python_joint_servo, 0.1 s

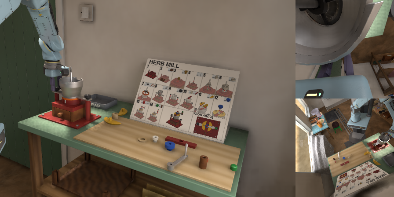R joints -47 43 22 97 -36 52 -72, 322 475 122, 1 -1 -100, -68 -74 0, 27. Torso joints 479. Base. Camera 410 -625 429, 29 91 -30, 96 -28 7
arm.servo_j([-0.817, 0.757, 0.382, 1.684, -0.625, 0.906, -1.255])
arm.gripper.move(0.027)
torso.move(0.479)
base.move(0.000, 0.000, 0.000)

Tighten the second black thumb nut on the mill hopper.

arm.servo_j([-0.869, 0.749, 0.312, 1.674, -0.551, 0.900, -0.997])
arm.gripper.move(0.000)
